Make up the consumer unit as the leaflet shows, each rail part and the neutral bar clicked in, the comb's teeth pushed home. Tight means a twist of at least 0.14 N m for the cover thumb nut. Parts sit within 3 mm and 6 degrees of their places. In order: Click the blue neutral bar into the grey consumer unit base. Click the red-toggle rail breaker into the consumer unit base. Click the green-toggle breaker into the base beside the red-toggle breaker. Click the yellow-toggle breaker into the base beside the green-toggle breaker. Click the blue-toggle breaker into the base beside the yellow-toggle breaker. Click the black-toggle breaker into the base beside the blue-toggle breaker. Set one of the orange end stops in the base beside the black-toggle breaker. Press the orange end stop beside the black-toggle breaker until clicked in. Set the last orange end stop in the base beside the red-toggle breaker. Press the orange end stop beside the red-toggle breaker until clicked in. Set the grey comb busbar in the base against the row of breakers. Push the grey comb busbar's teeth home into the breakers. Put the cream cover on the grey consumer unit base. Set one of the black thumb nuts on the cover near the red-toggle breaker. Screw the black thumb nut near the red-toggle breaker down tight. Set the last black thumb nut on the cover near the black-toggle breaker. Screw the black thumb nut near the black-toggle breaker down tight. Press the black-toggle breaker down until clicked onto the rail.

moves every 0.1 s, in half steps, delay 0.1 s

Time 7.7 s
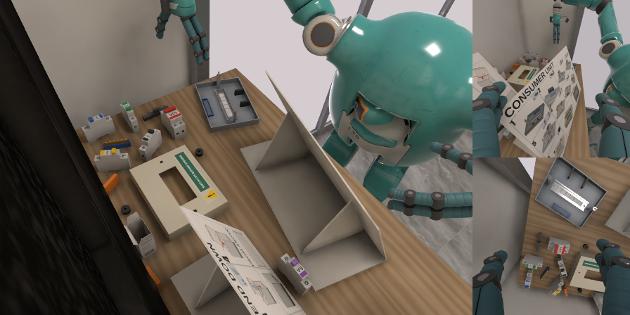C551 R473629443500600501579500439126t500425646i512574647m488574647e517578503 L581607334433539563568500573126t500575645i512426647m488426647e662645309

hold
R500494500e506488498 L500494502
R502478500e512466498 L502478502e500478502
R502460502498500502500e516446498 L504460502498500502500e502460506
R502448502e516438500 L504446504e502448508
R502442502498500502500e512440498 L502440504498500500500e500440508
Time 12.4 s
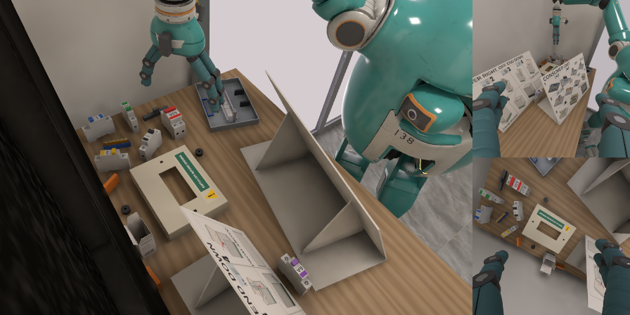C551 R480609377500600501594500465124t500429646i512570647m488570647e512549444 L619584302418539541544500590126t500575645i512426647m488426647e704616312

R419580542500480500500t500507499i500490499m500490499
R417584543499476502500t500506500i500489500m500489500
R416584544499472502500t500506500i500495500m500495500
R417582543500468500500t500506500i500495500m500495500
R421576542500472500500t500504500i500499500m500499500
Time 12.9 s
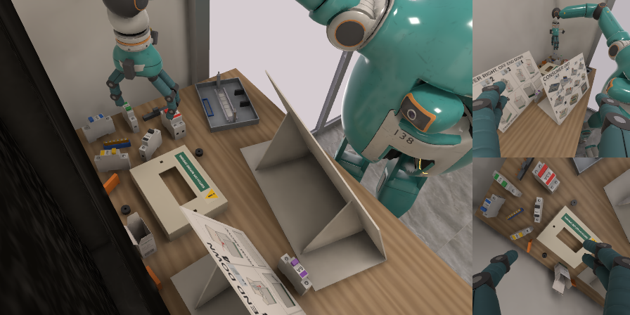C551 R459631388500600500599500485094t500442646i512553647m488553647e502564448 L619584302418539541544500590126t500575645i512426647m488426647e704616312

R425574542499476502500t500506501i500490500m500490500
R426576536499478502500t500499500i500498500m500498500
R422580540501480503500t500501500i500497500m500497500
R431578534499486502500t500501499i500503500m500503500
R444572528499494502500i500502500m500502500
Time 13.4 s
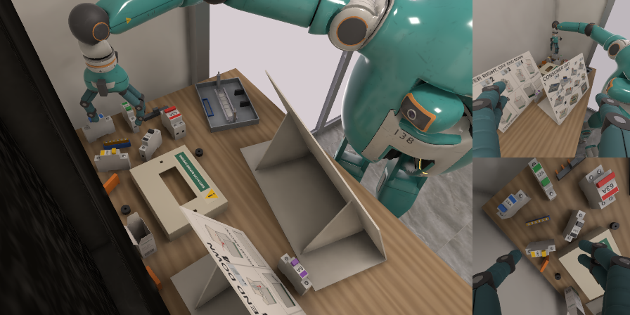C551 R438653400501600500600499508084t500446646i512548647m488548647e493593449 L619584302418539541544500590126t500575645i512426647m488426647e704616312

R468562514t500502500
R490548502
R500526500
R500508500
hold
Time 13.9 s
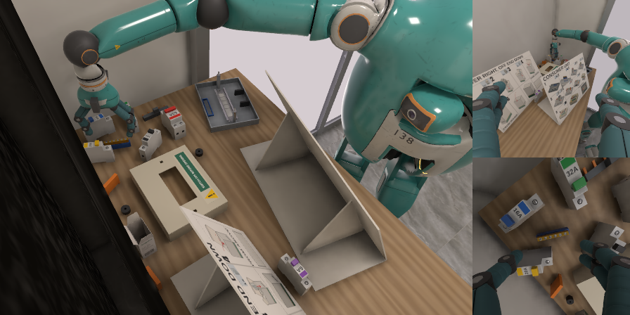C551 R430668403500600500599500511083t500449646i512549647m488549647e492604445 L619584302418539541544500590126t500575645i512426647m488426647e704616312

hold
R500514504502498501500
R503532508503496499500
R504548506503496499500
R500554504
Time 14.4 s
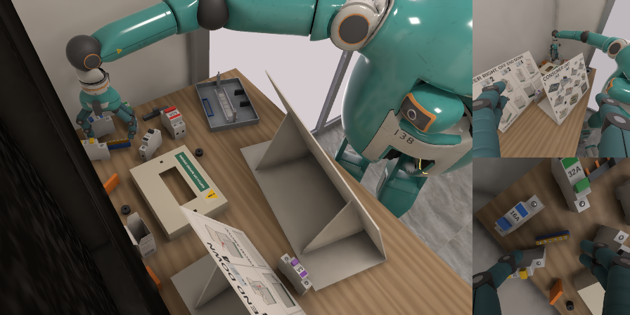C551 R430671404500600501599500513083t500449646i512550647m488550647e492605445 L619584302418539541544500590126t500575645i512426647m488426647e704616312

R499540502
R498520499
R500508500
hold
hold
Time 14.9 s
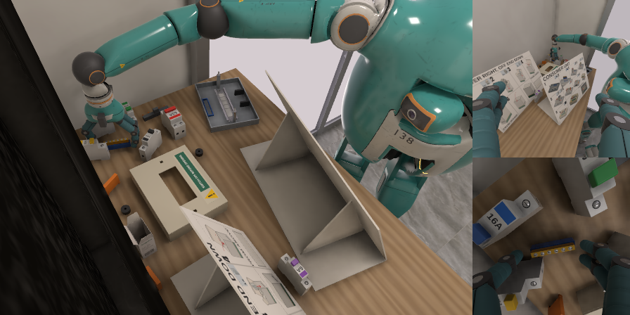C551 R430680405500600502599500514083t500449646i512550647m488550647e493610444 L619584302418539541544500590126t500575645i512426647m488426647e704616312

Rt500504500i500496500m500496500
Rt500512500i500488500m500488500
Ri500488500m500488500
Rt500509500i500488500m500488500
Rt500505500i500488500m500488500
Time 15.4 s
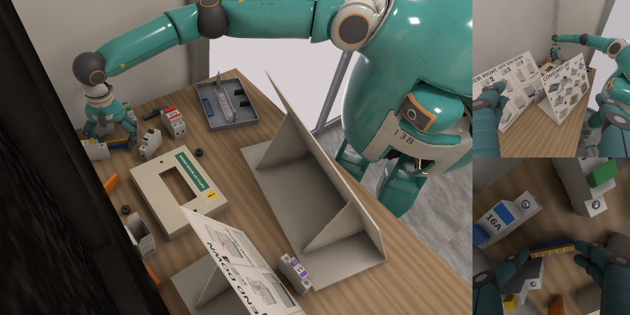C551 R430680405500600502599500514063t500459646i512540647m488540647e493610444 L619584302418539541544500590126t500575645i512426647m488426647e704616312

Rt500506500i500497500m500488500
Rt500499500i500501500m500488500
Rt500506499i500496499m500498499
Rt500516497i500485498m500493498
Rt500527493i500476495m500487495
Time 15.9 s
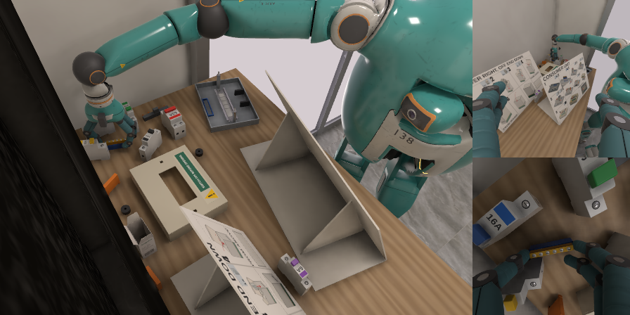C551 R430680405500600502599500514054t500461646i512538647m488527646e493610444 L619584302418539541544500590126t500575645i512426647m488426647e704616312

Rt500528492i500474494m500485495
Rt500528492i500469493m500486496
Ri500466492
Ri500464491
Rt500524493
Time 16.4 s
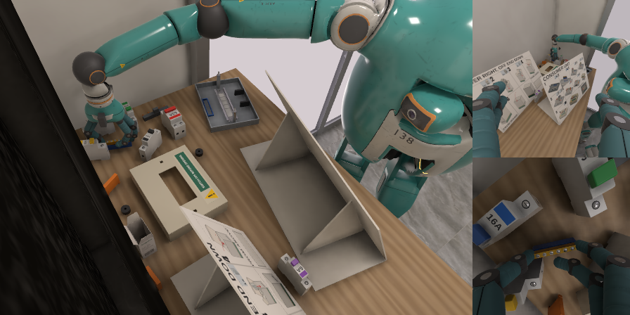C551 R430680405500600502599500514041t500468645i512541647m488510641e493610444 L619584302418539541544500590126t500575645i512426647m488426647e704616312

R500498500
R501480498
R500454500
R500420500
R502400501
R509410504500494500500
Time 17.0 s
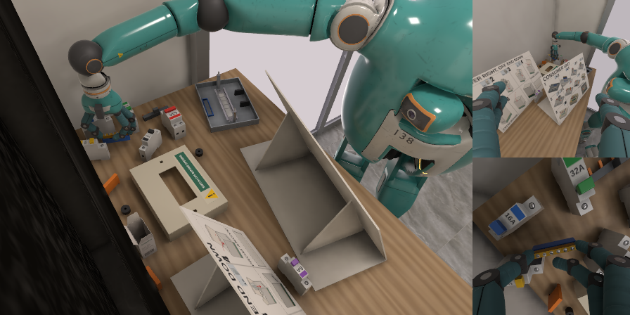C551 R430670405500600502599500514040t500468645i512541647m488509641e492604445 L618584302418539541544500590126t500575645i512426647m488426647e704616312

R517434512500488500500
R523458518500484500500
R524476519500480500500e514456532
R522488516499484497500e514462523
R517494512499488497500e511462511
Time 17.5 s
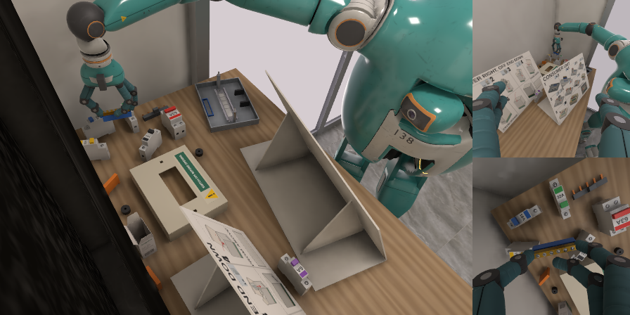C551 R435654408499600502597500525040t500468645i512541647m488509641e495590452 L619584302418539541544500590126t500575645i512426647m488426647e704616312

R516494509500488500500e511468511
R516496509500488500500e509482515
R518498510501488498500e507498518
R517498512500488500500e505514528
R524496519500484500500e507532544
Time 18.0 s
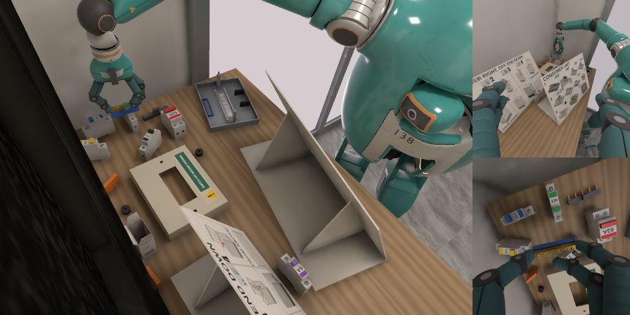C551 R440652411500600501593499536040t500468645i512541647m488509641e497583457 L619584302418539541544500590126t500575645i512426647m488426647e704616312

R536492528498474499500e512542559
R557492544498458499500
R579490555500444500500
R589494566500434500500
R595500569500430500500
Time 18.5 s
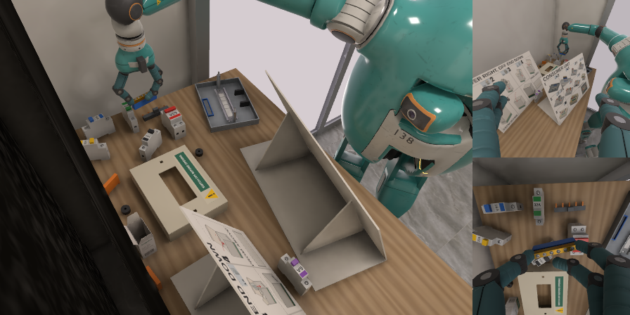C551 R453651421500600501576499565040t500468645i512541647m488509641e503595476 L618584302418539541544500590126t500575645i512426647m488426647e704616312

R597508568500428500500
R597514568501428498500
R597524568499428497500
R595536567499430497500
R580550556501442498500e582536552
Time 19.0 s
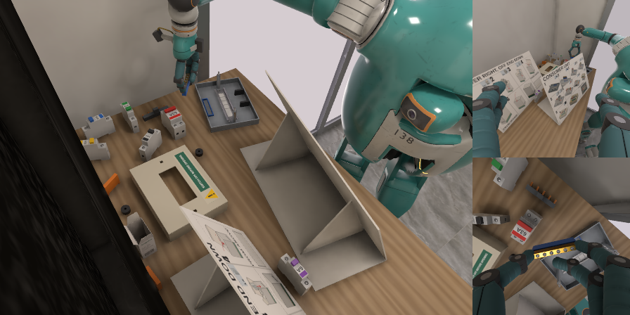C551 R480654440499600500518500598040t500468645i512541647m488509641e523607500 L619584302418539541544500590126t500575645i512426647m488426647e704616312

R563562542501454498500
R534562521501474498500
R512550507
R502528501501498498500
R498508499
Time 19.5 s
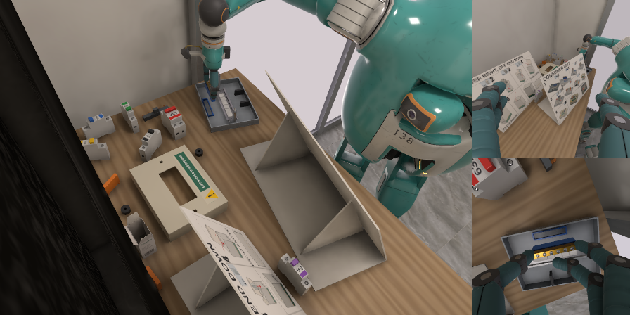C551 R494668450500600500484500599040t500468645i512541647m488509641e538615509 L619584302418539541544500590126t500575645i512426647m488426647e704616312

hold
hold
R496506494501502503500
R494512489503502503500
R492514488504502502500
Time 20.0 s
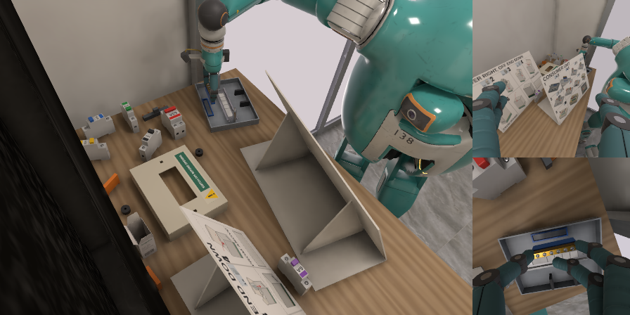C551 R493670449500600501484499599040t500468645i512541647m488509641e537615509 L619584302418539541544500590126t500575645i512426647m488426647e704616312

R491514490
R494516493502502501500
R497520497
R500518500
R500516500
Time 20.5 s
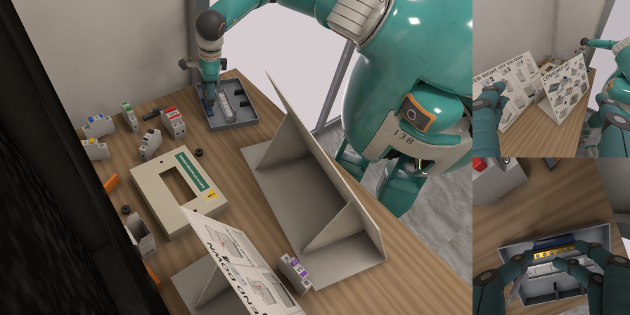C551 R491675447499600503485496599040t500468645i512541647m488509641e534617507 L619584302418539541544500590126t500575645i512426647m488426647e704616312

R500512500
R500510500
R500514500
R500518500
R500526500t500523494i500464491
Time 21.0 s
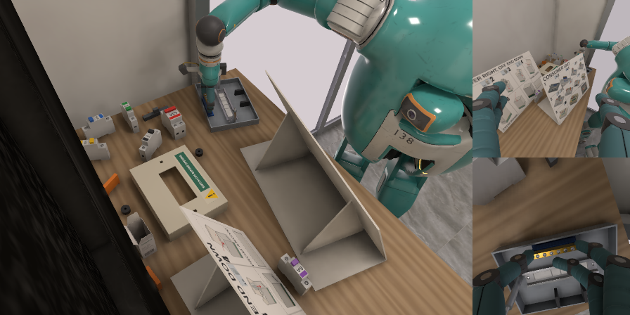C551 R491678447499600503485497599040t500468645i512542647m488509641e535618506 L619584302418539541544500590126t500575645i512426647m488426647e704616312

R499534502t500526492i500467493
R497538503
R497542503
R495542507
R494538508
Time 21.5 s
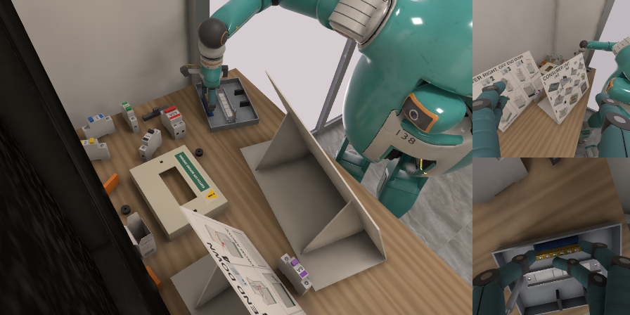C551 R492679446497600503485496599038t500472642i512546645m488509641e534619506 L620584302417539541544500590126t500575645i512426647m488426647e704617312

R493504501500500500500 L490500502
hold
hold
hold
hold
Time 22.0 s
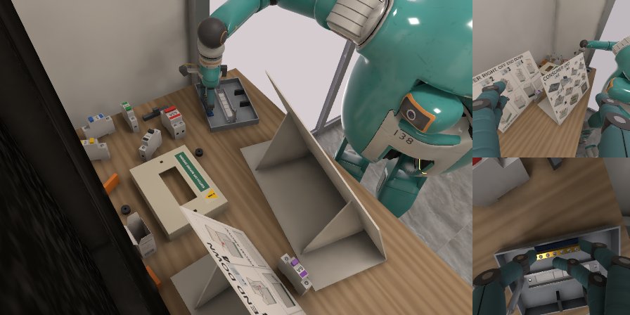C551 R491678446496600503485496599038t500472643i512546646m488509641e534618506 L618584302418539541544500590126t500575645i512426647m488426647e704617312

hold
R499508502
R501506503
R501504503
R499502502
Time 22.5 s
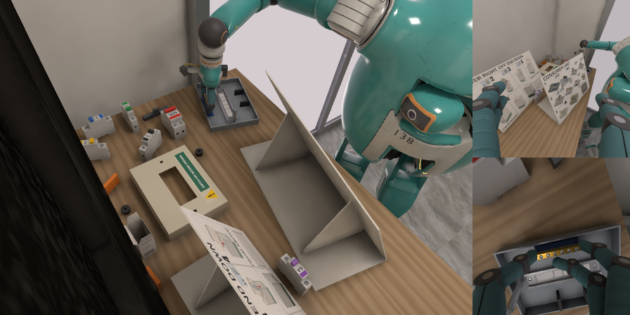C551 R492678446496600503485496599038t500473643i512546646m488509641e534618506 L619584302418539541544500590126t500575645i512426647m488426647e704617312

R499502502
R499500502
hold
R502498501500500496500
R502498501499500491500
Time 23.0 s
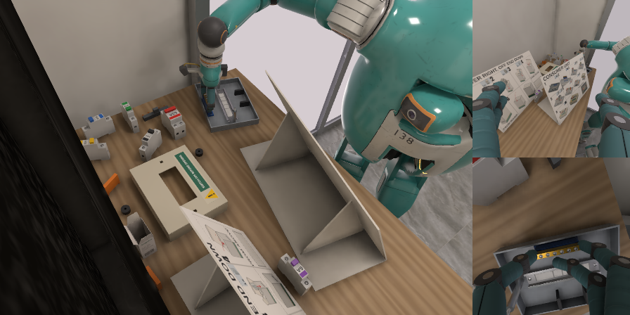C551 R491678446497600503485496599038t500472644i512546646m488509641e534618506 L619584302418539541544500590126t500575645i512426647m488426647e704617312

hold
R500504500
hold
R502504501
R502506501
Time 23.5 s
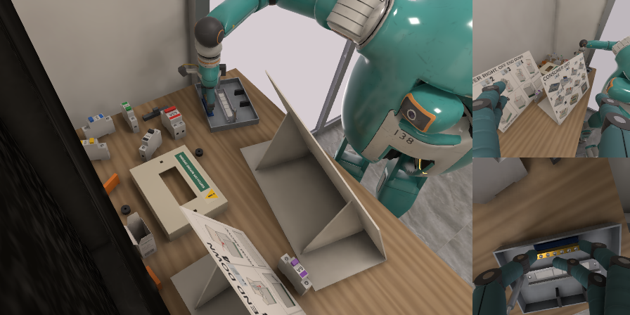C551 R492678446501600503485497599038t500472644i512546646m488509641e534618506 L619584302418539541544500590126t500575645i512426647m488426647e704617312

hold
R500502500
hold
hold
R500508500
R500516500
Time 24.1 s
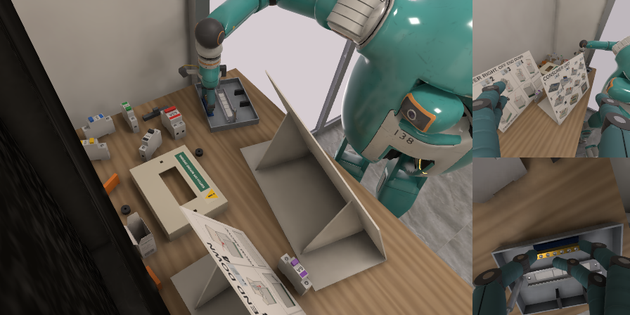C551 R492679446500600503485497599038t500472644i512546646m488509641e534618506 L619584302418539541544500590126t500575645i512426647m488426647e704617312

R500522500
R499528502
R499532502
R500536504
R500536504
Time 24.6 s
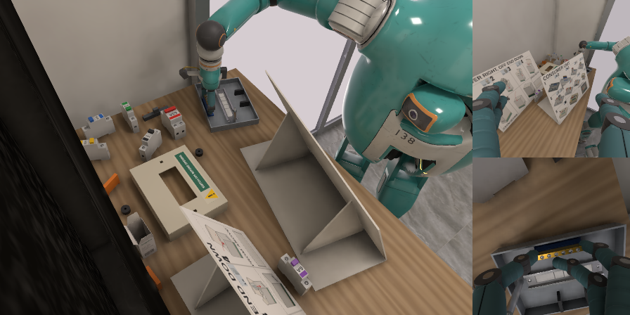C551 R492680445499600504485496599037t500474643i512548646m488509641e533619505 L619584302417539541544500590126t500575645i512426647m488426647e704617312

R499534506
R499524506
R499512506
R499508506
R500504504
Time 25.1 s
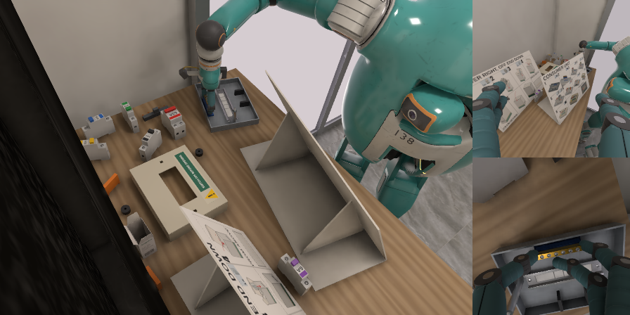C551 R492680446500600504485496599037t500474643i512547646m488509641e533618505 L619584302418539541544500590126t500575645i512426647m488426647e704617312

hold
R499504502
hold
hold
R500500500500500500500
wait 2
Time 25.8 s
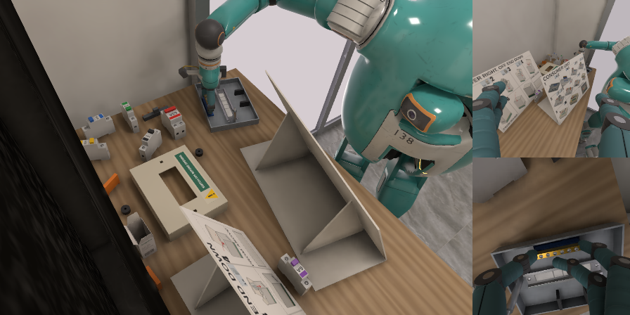C551 R492680446500600504485496599038t500473644i512546646m488509641e533618506 L619584302418539541544500590126t500575645i512426647m488426647e704617312

Rt500523492
Rt500514496i500477498
Rt500502499i500496500
Rt500499500i500501500m500501500
Rt500497500i500502500m500503500
Rt500497500i500503500m500504500
Rt500492500i500505500m500511502
Rt500483501i500512500m500528505
Rt500486501i500508500m500529505
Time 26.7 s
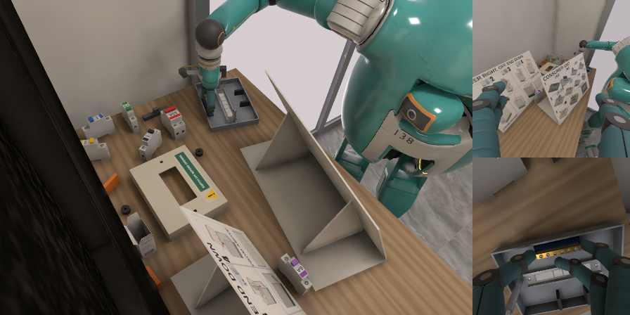C551 R492680446500600504485497599046t500468644i512550646m488513641e533618506 L619584302418539541544500590126t500575645i512426647m488426647e704617312

Rt500491501i500503500m500524503
Ri500496500m500513501
R500494500i500494500
R500476500i500493500m500503500
R495460496501498498500i500493500m500502500
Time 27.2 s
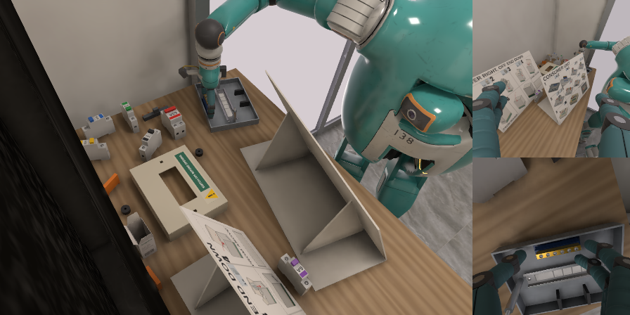C551 R492679446500600503485497599077t500454645i512555646m488543646e533618506 L619584302418539541544500590126t500575645i512426647m488426647e704617312

R479452482502496496500t500499500i500493500
R460454467504486491500t500492500i500502500m500509500
R438458452509470480500t500488500i500507500m500512500
R426462440511458470500t500490500e389440404
R426464438510454465500e396422388
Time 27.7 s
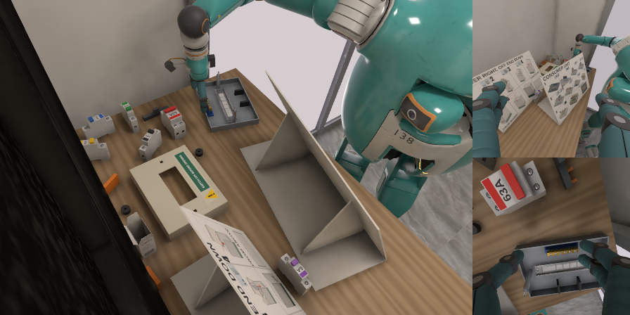C551 R484667440508599507473495596085t500449645i512551647m488550646e520611497 L619584302418539541544500590126t500575645i512426647m488426647e704617312

R432466445507460468500m500502500e419428389
R441468451503470477500
R451476462501482487500
R470504478502492494500
R487518490
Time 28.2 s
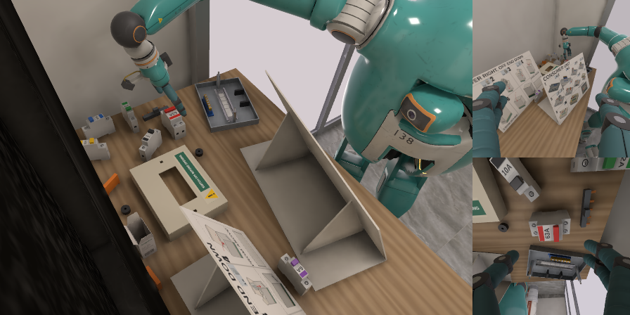C551 R467659426529594519443500582095t500443645i512556646m488556646e500594469 L619584302418539541544500590126t500575645i512426647m488426647e704617312

R496514498
hold
hold
hold
R501512498
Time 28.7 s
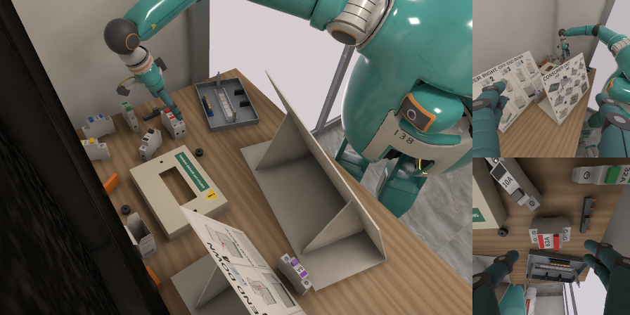C551 R465661425529594520442500581095t500443645i512556646m488556646e499593466 L619584302418539541544500590126t500575645i512426647m488426647e704617312

R503526497499500502500
R505544498
R504556502
R504552502
R504538502
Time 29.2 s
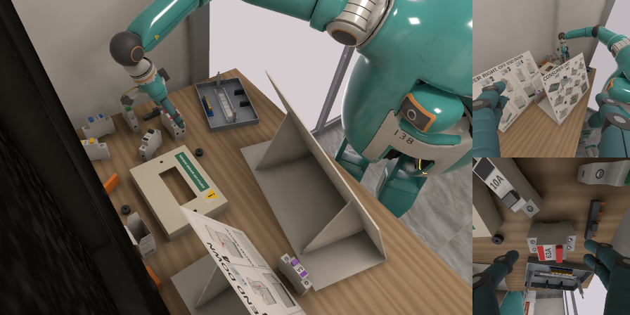C551 R466670424528594520442500581095t500443645i512556646m488556646e498595465 L619584302418539541544500590126t500575645i512426647m488426647e704617312

R502522501
R500512500
R500506500
hold
hold
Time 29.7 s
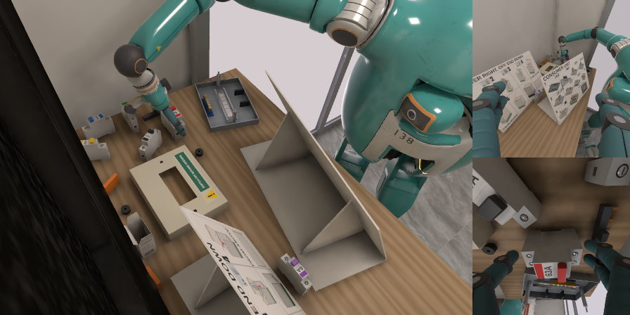C551 R466676425528594520442500581095t500443645i512556646m488556646e498597465 L619584302418539541544500590126t500575645i512426647m488426647e704617312

Rt500506500i500495500m500495500
hold
Ri500495500m500494500
Ri500495500m500494500
Ri500495500m500494500
Rt500501500i500495500m500494500
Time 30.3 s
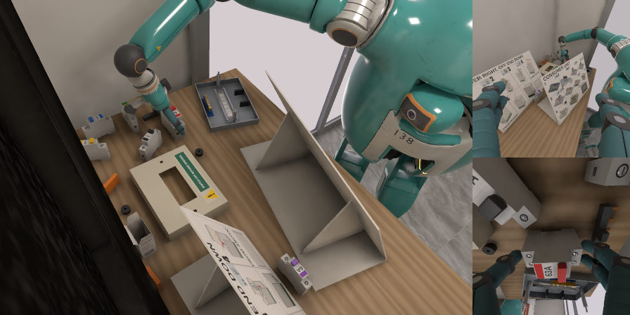C551 R466676425528594520442500581084t500449645i512550646m488550646e498597465 L619584302418539541544500590126t500575645i512426647m488426647e704617312

Rt500503500i500495500m500499500
Rt500504500i500495500
Rt500504500i500495500
Rt500504500m500495500
Rt500515500i500487500m500486500
Rt500527497i500479498m500478498
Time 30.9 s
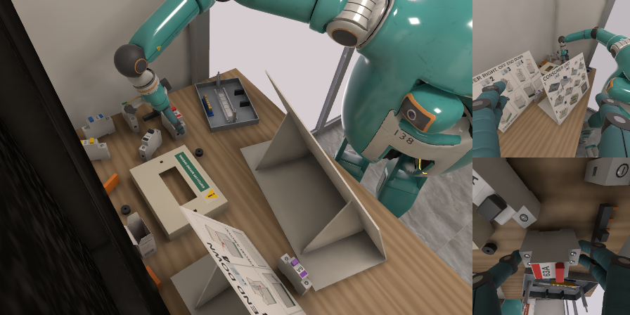C551 R466676425528594520442500581077t500451645i512545646m488546646e498597465 L619584302418539541544500590126t500575645i512426647m488426647e704617312

Rt500530495i500476497m500477497
Rt500532494i500475496m500476496
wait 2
R500482500i500474496
R501460503
R507444505499508502500
R516440509500518504500
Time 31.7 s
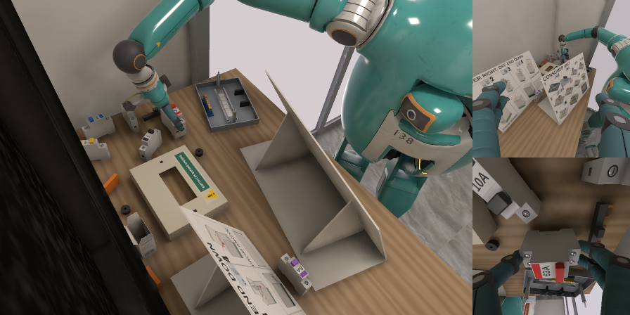C551 R466672425528594520442500581074t500453645i512544647m488544646e498595466 L618584302418539541544500590126t500575645i512426647m488426647e704617312

R528444516501534509500
R538452523500550511500
R544462530497560512500
R548470531497566512500
R550478530498570510500
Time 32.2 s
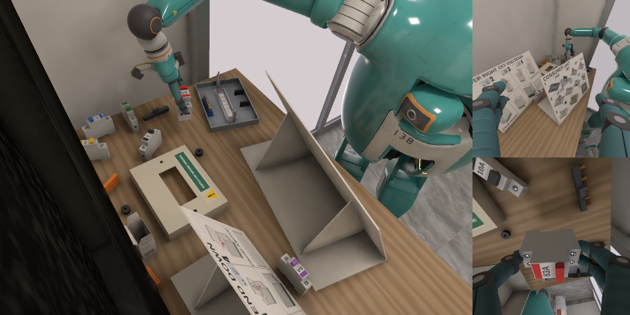C551 R475659430525597509476497597074t500453645i512544647m488544646e507598483 L618584302418539541544500590126t500575645i512426647m488426647e704617312

R550486530496572505500
R552492531495572502500
R552496531494570499500
R550500530493570497500
R550504530493570495500
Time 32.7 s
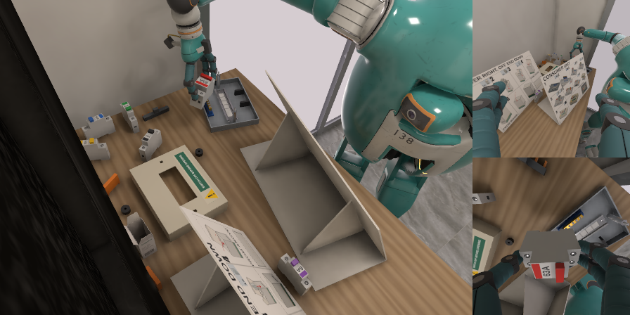C551 R489655438518598490542502591074t500453645i512544647m488544646e524606502 L618584302418539541544500590126t500575645i512426647m488426647e704617312

R550508530492570492500e584548542
R549514532491568492500e590558534
R546528529489562489500
R541538526490554487500e584552517
R526544515495534491500e557564498
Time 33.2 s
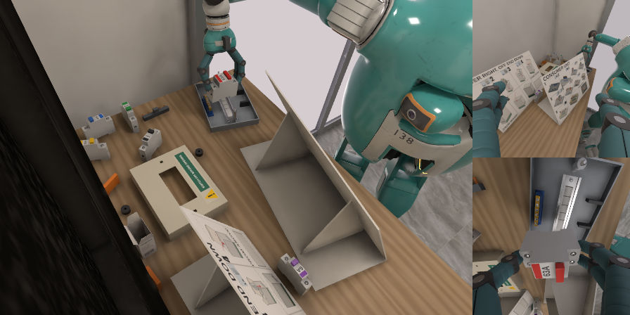C551 R502659446511595471589503545074t500453645i512544647m488544646e549617513 L619584302418539541544500590126t500575645i512426647m488426647e704617312

R509544504498512495500e524552489
R500528500501502498500e509522495
R500508500
hold
R500498500
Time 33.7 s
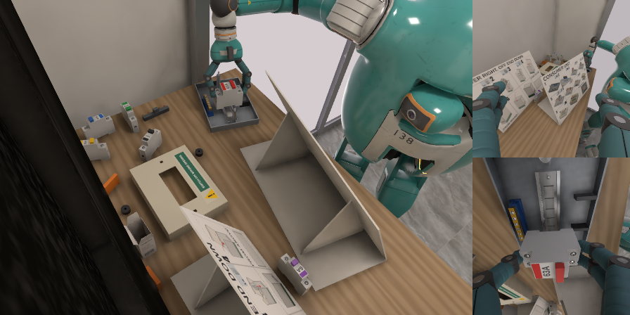C551 R506668447510594467595500531074t500453645i512544647m488544646e557627512 L618584302418539541544500590126t500575645i512426647m488426647e704617312

hold
hold
R502506494
R506514492501500503500
R506516492
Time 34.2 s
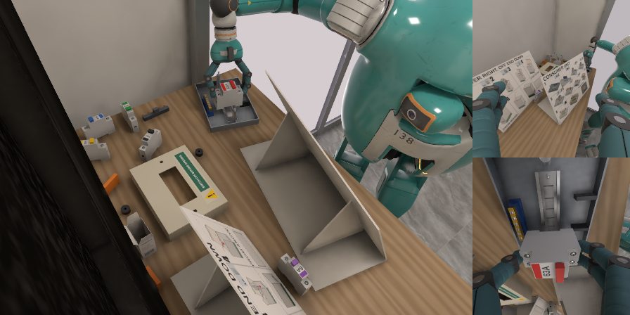C551 R506668447511594467595500531074t500453645i512544647m488544646e557628512 L618584302418539541544500590126t500575645i512426647m488426647e704617312

R503514493
R500512496
R501512498
R501510498
R501508498
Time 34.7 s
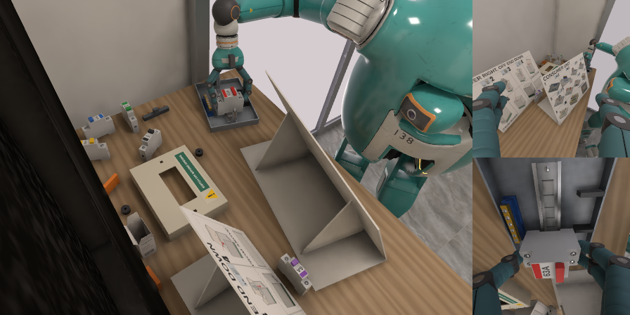C551 R507672445510594468595501531074t500453645i512544647m488544646e557630511 L618584302418539541544500590126t500575645i512426647m488426647e704617312

R500512500
R500516500
R498518499
R498522499
R497528501
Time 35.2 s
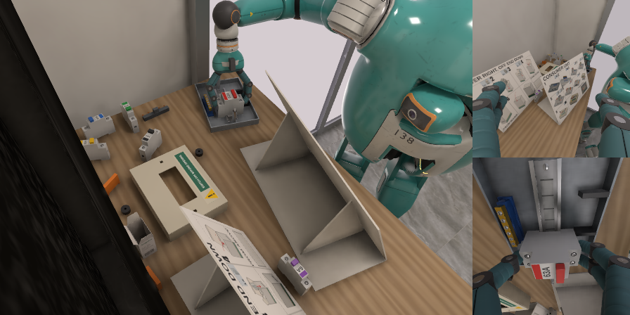C551 R507675445509594468595501531074t500454645i512544646m488544646e558631511 L619584302418539541544500590126t500575645i512426647m488426647e704617312

R497530501
hold
hold
R497518501
R499508502
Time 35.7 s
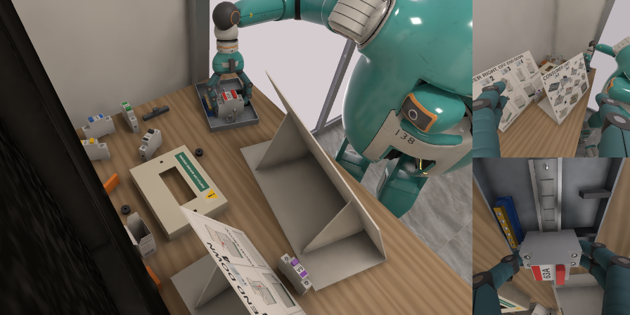C551 R507675445509594468595501531074t500454645i512544646m488544645e558631511 L619584302418539541544500590126t500575645i512426647m488426647e704617312

R499502502
R499498502
hold
hold
hold
hold
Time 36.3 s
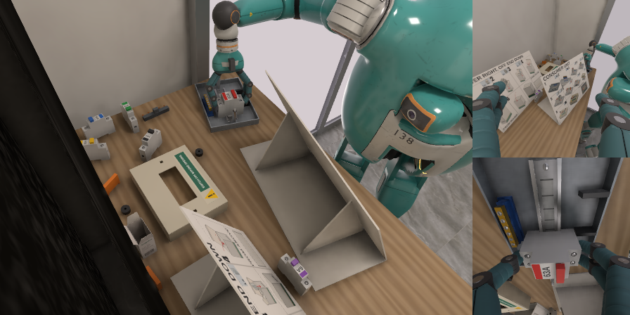C551 R507675445510594468595501531074t500454645i512544646m488544646e558631511 L619584302418539541544500590126t500575645i512426647m488426647e704617312

Rt500516499i500487499m500487499
Rt500499500i500500501m500499500
Rt500499500i500501500m500501500
Rt500498500i500503500m500503500
R498500499t500497500i500503500m500504500
Rt500495500i500505500m500506500
Rt500496500m500504500
Rt500498501m500502501
Ri500501500
